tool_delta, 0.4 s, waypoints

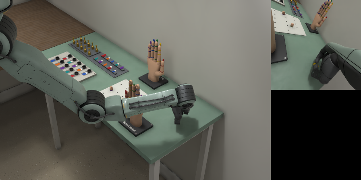R 183 1042 1164, 0 100 0, 16 0 99, 0, tips 22 42 129, 25 67 130, 8 53 78, -13 50 69. Base. Camera 1066, 0 60 80, 100 0 0

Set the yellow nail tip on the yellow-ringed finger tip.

R499500430500500500500t500503498i500497499m500500500r500500500 B500500500
